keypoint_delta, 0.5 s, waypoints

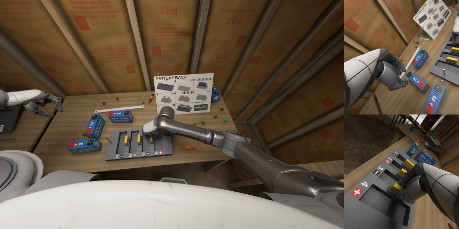R -133 690 303, 0 100 0, -99 0 -12, 9, tips 16 38 134, 26 63 135, 8 62 135, -11 46 60. L -539 427 311, 0 100 0, -38 0 -92, 22, tips 15 -31 134, 25 -69 136, 7 -70 135, -11 -43 71. Base. Head 5 55. Camera 759, 0 82 57, 100 0 0

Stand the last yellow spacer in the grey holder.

R500504500496499499505499500t500499500i500501500m500501500r500499501 L500500500501500505498500496t500500500i500500500m500500500r500500500 B500500500 E501500
